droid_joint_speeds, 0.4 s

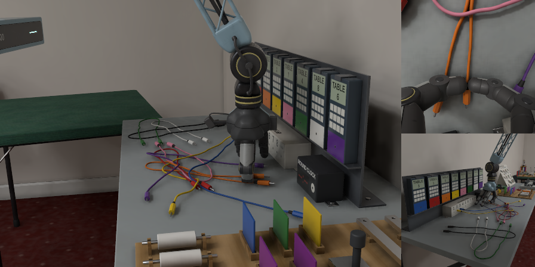R joints 19 64 11 89 -15 28 -82, 768 -125 4, 1 5 -100, 14 99 5, 1, tips 0 -14 158, 30 124 157, 0 10 161, -30 125 157. Torso joints 627. Base. Camera 705 -1193 411, -5 96 -27, 100 4 -3

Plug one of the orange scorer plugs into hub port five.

[0.12, -0.07, 0.11, 0.04, 0.04, 0.04, -0.08, 1.00, 0.000, 0.006, 0.001, 0.000, -0.011, 0.011, 0.000, -0.004, 0.001, 0.000, -0.011, 0.008, 0.000, 0.000, 0.000, 0.000]
